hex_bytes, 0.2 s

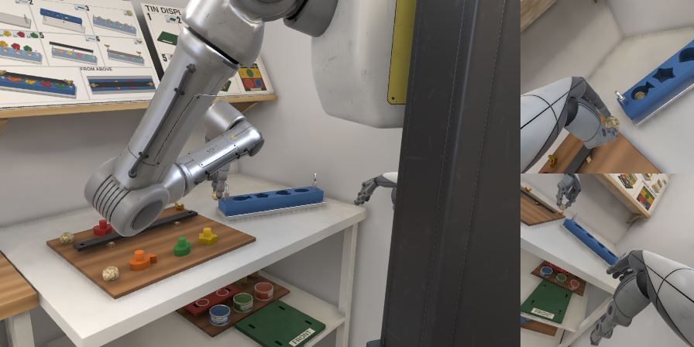R 302 354 965, -20 94 27, -56 -33 76, 104, tips 9 -10 133, 25 112 135, 7 113 135, -11 113 131. L -109 323 1040, -1 100 2, 37 2 -93, 10, tips 16 -32 134, 16 -69 135, 7 -48 68, -11 -46 61. Base. Camera 415, 0 25 97, 100 -2 0

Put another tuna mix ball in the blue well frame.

7FC7FE800800800800000800800800800800800800800800800800800A348657DA800800800FFF800800800800800800800800800800800800800800800
